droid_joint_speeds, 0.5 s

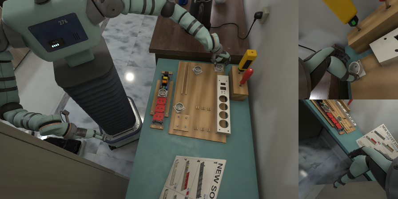R joints 34 29 -38 101 75 -82 12, 438 -50 109, 0 0 -100, 47 88 0, 81, tips 13 -10 103, 18 89 104, 3 90 105. L joints -8 69 -3 67 55 -62 87, 286 746 51, 0 0 -100, -24 -97 0, 52, tips 13 -7 105, 18 -72 105, 4 -71 105. Torso joints 369. Base. Camera 769 163 819, -50 12 -86, 38 92 -9

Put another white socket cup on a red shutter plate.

[0.00, 0.00, 0.00, 0.00, 0.00, 0.00, 0.00, 0.00, 0.000, 0.000, 0.000, 0.000, 0.000, 0.000, 0.000, 0.000, 0.000, 0.05, -0.07, -0.04, -0.09, -0.07, 0.07, -0.04, 0.35, 0.000, 0.000, 0.000, 0.000, 0.000, 0.000, 0.000, 0.000, 0.000, 0.000, 0.000, 0.000, 0.000]
